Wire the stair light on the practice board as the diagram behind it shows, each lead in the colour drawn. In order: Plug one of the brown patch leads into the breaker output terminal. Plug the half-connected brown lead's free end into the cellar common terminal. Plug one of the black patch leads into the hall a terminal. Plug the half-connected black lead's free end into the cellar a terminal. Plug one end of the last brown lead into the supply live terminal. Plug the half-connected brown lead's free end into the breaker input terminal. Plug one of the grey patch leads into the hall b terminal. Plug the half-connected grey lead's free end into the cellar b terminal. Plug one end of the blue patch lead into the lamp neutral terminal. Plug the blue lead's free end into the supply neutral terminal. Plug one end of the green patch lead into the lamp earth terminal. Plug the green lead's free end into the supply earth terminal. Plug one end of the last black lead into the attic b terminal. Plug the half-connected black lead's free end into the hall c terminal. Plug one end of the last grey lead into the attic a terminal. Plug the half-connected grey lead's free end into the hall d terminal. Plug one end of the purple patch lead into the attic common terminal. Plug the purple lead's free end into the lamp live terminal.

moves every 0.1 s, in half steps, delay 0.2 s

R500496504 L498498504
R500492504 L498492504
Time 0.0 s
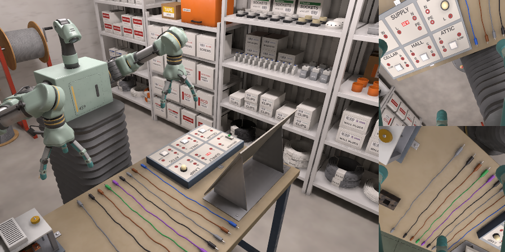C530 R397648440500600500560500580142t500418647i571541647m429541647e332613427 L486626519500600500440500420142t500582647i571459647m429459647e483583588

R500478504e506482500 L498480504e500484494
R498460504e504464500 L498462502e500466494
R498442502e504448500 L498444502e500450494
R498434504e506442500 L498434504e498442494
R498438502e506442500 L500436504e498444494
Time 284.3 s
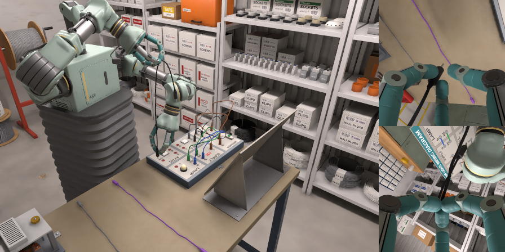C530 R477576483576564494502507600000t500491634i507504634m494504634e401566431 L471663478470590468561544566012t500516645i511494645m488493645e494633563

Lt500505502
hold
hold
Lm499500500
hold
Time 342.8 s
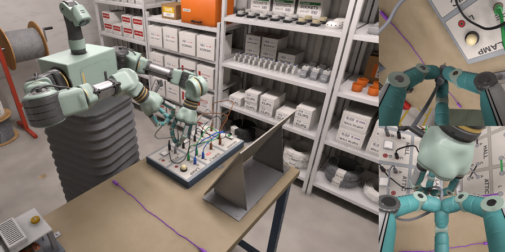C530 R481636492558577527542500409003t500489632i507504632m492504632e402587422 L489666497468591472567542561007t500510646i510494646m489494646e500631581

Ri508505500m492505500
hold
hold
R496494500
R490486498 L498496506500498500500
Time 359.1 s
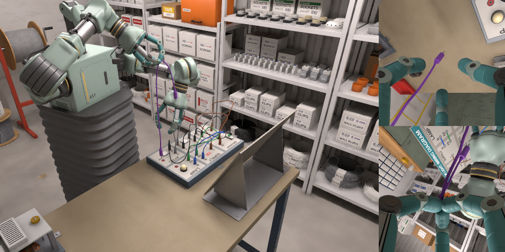C530 R476577483576564494502507600000t500492634i507504633m494504634e403567430 L479645488470590468561544566050t500533647i529484646m471484646e500621571

hold
hold
hold
hold
hold
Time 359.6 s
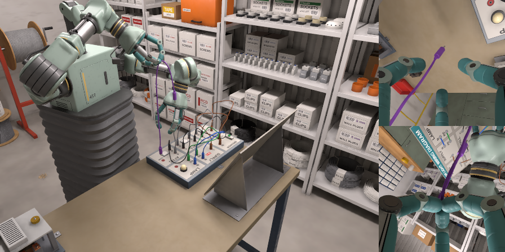C530 R476577483576564494502507600000t500492634i507504633m494504634e403567430 L479645488470590468561544566050t500533647i529484646m471484646e500621571

hold
hold
hold
hold
hold
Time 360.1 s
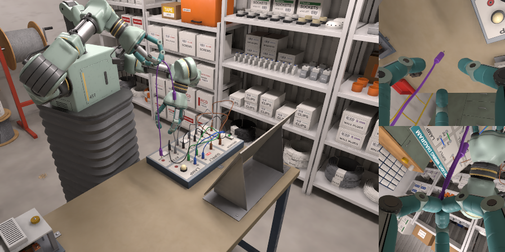C530 R476577483576564494502507600000t500492634i507504633m494504634e403567430 L479645488470590468561544566050t500533647i529484646m471484646e500621571

hold
hold
hold
hold
hold
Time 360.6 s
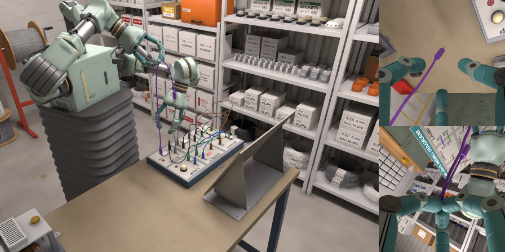C530 R476577483576564494502507600000t500492634i507504633m494504634e403567430 L479645488470590468561544566050t500533647i529484646m471484646e500621571

hold
hold
hold
hold
hold
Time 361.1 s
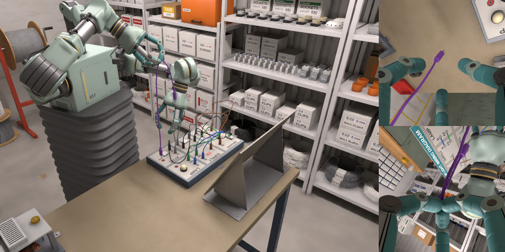C530 R476577483576564494502507600000t500492634i507504633m494504634e403567430 L479645488470590468561544566050t500533647i529484646m471484646e500621571

hold
hold
hold
hold
hold
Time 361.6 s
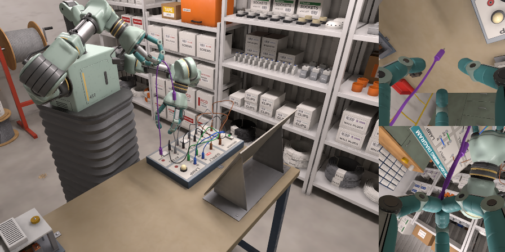C530 R476577483576564494502507600000t500492634i507504633m494504634e403567430 L479645488470590468561544566050t500533647i529484646m471484646e500621571

hold
hold
hold
hold
hold
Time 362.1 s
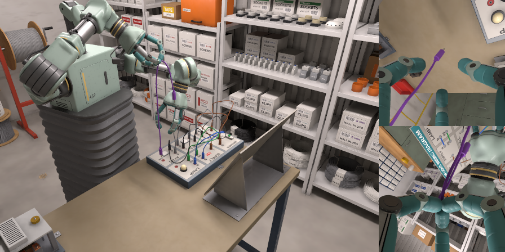C530 R476577483576564494502507600000t500492634i507504633m494504634e403567430 L479645488470590468561544566050t500533647i529484646m471484646e500621571

hold
hold
hold
hold
hold
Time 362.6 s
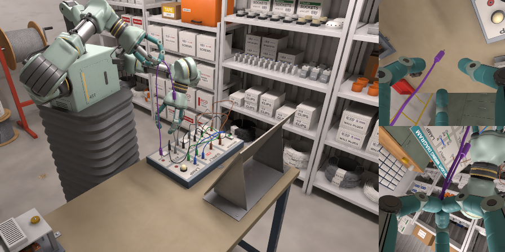C530 R476577483576564494502507600000t500492634i507504633m494504634e403567430 L479645488470590468561544566050t500533647i529484646m471484646e500621571

hold
hold
hold
hold
hold
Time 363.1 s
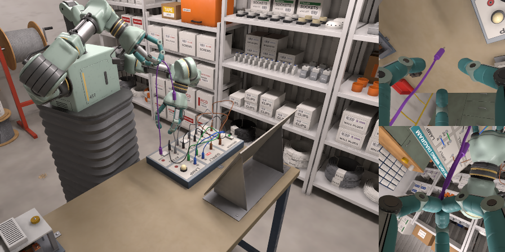C530 R476577483576564494502507600000t500492634i507504633m494504634e403567430 L479645488470590468561544566050t500533647i529484646m471484646e500621571

hold
hold
hold
hold
hold
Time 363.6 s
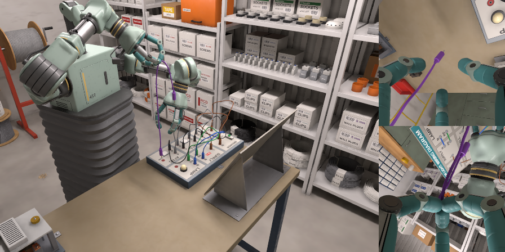C530 R476577483576564494502507600000t500492634i507504633m494504634e403567430 L479645488470590468561544566050t500533647i529484646m471484646e500621571

hold
hold
L492508492t500498500i499500500m501500500
L485522483t500490500i492504500m508504500
L477540471t500488500i490505500m510505500
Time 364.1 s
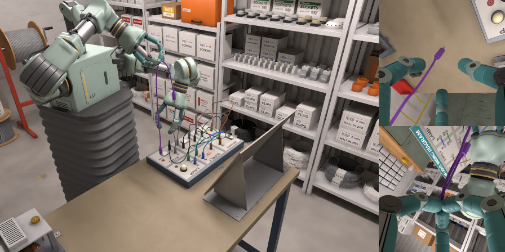C530 R476577483576564494502507600000t500492634i507504633m494504634e403567430 L479645488470590468561544566050t500533647i529484646m471484646e500621571

L472552463t500489500i490506500m510506500
L470560463t500495500i496502500m504502500
L472562469t500497500i496502500m504502500
L479552479t500497499i497502499m503502499
L483540487t500499500i498501500m502502500
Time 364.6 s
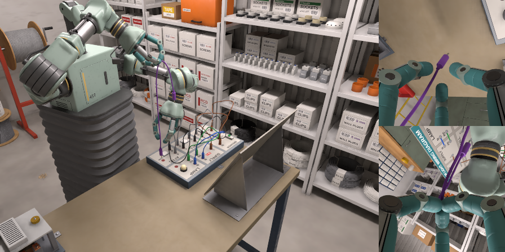C530 R476577483576564494502507600000t500492634i507504633m494504634e403567430 L475654482470590468561544566026t500519647i518489646m482489646e497627565

L492520492t500497499i497502499m503502499
L494508500t500501501i500500501m500500501
hold
L498498504
Lt500501500
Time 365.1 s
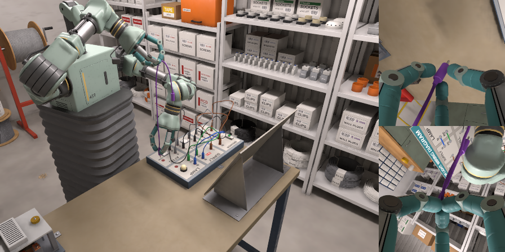C530 R476577483576564494502507600000t500492634i507504633m494504634e403567431 L472662478470590468561544566019t500517646i515491646m485491646e494633563

hold
hold
hold
hold
hold
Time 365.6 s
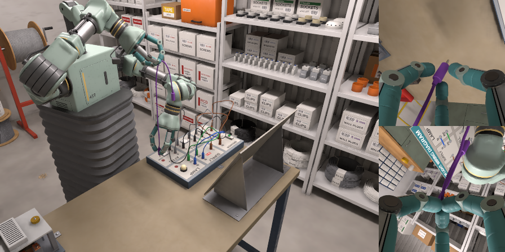C530 R476577483576564494502507600000t500492634i507504633m494504634e403567430 L472663478470590468561544566022t500519647i516490647m484491647e494633563

hold
hold
hold
hold
hold
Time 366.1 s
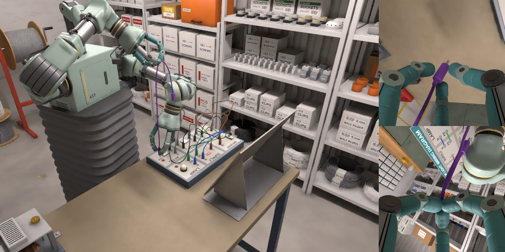C530 R476577483576564494502507600000t500492634i507504633m494504634e403567430 L472662478470590468561544566022t500519647i516490647m484491647e494633563

hold
hold
hold
hold
hold
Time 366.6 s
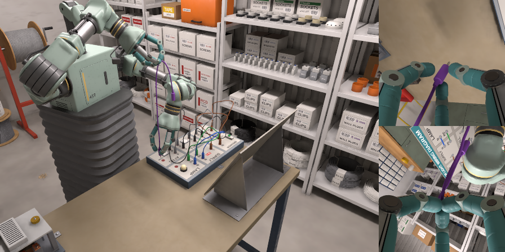C530 R476577483576564494502507600000t500492634i507504633m494504634e403567430 L472662478470590468561544566022t500519647i516490647m484491647e494633563

hold
hold
hold
hold
hold
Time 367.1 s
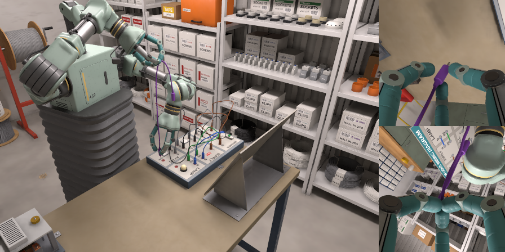C530 R476577483576564494502507600000t500492634i507504633m494504634e403567430 L472662478470590468561544566022t500519647i516490647m484491647e494633563

hold
hold
hold
hold
hold
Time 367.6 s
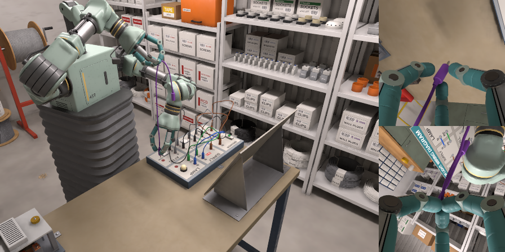C530 R476577483576564494502507600000t500492634i507504633m494504634e403567430 L472662478470590468561544566022t500519647i516490647m484491647e494633563

hold
hold
hold
L494496498t500494500i495503500m505503500
L490496496
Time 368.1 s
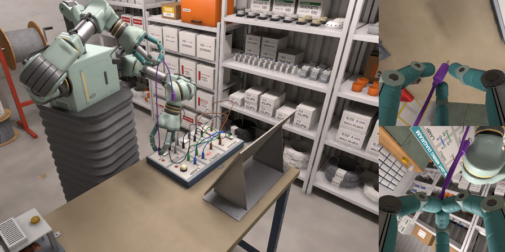C530 R476577483576564494502507600000t500492634i507504633m494504634e403567430 L472662478470590468561544566022t500519647i516490647m484491647e494633563

Lt500494500i495503500m505503500
Lt500494499i495503499m506503499
Lt500494499i499501499m501500499
Lt500493496i489506494m511506494
Lt500487492i480512487m520512487
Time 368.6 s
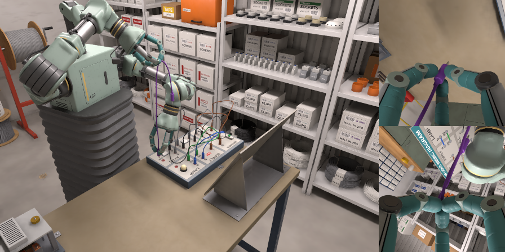C530 R476577483576564494502507600000t500492634i507504633m494504634e403567430 L471662477470590468561544566011t500512647i512493648m488493648e494633562

Lt500482488i473515480m526516480
Li474514481m526514481
hold
hold
R494512500500494502500 L499498520502498500500i474513482
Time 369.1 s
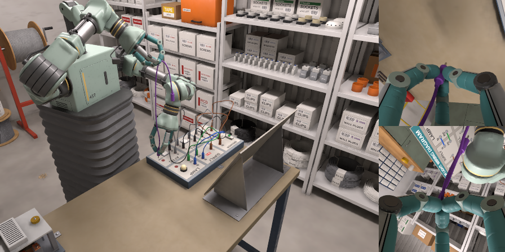C530 R476577483576564494502507600000t500492634i507504633m494504634e403567430 L471662477470590468561544566007t500509646i511495646m489495646e494633562

R490528500500488504500 L498498542504496498500
R487546511502482508500 L498498578506492496500
R483554527502478510500 L495498604508490496500
R480564535503474512500 L496502624510488496500
R480576533501472512500 L494508628510488496500e517516597
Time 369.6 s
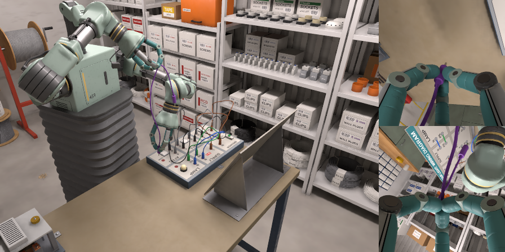C530 R475581483575566499496506600000t500492634i507504633m494504634e402571428 L470662483472591469560542568007t500509646i511494646m489495646e496633567

R479600515501470512500 L496530616510488496500e506526590
R480626495503470512500 L497556594510488496500
R480650469503472512500 L497582564510488496500
R482658451502474510500 L496594540510490496500
R483650443502476510500 L495594520
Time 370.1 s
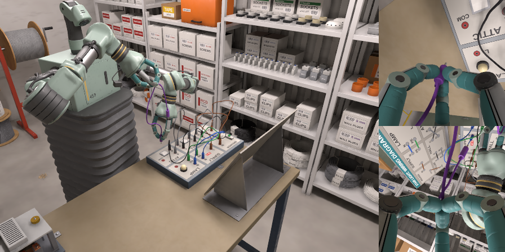C530 R471602488567573515474504597000t500492634i507504633m494504634e402587422 L470668510478594473555535576007t500509646i511494646m489495646e499638588

R483628447502480508500 L496582510t500483490i474512482m526512482
R490590466500488504500 L498562506
R495552486 L500540504
R498522500 L500520504
hold
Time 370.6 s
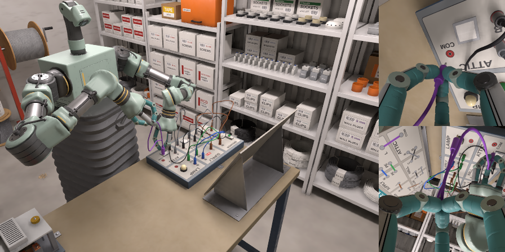C530 R468633477558576528458499591000t500492634i507504633m494504634e388613414 L470687515481595476552530580007t500509646i511494646m489494646e494649596

hold
hold
hold
hold
R500496504 Li473511481m526512481
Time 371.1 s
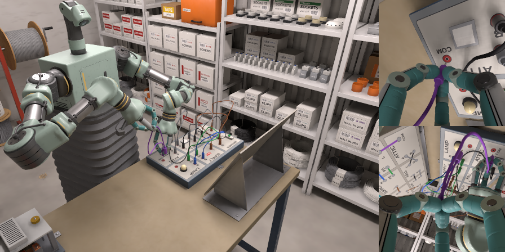C530 R467637477558576527458500591000t500492634i507504633m494504634e387615414 L470690515481595476552530580007t500509646i511494646m489494646e494650597

hold
hold
hold
hold
hold
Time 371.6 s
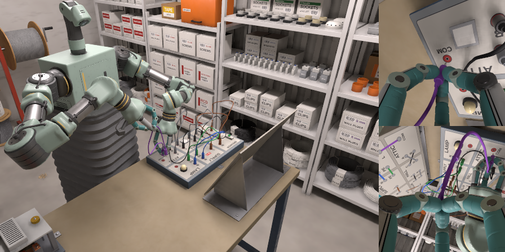C530 R468636477558576527458500591000t500492634i507504633m494504634e387615414 L470690515481595476552530580007t500509645i511494646m489494646e494650596

hold
hold
hold
hold
hold
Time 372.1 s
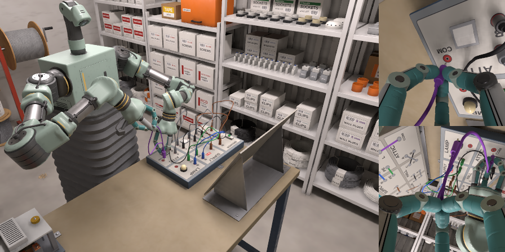C530 R468636477558576527458500591000t500492634i507504633m494504634e387615414 L470690515481595476552530580007t500509645i511494646m489494646e494650596

hold
hold
hold
hold
Lt500484490m527511481
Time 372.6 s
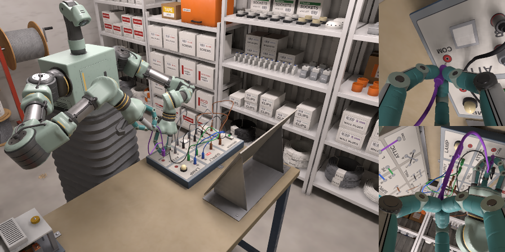C530 R468636477558576527458500591000t500492634i507504633m494504634e387615414 L470690515481595476552530580007t500509645i511494646m489494646e494650596

hold
hold
hold
hold
hold
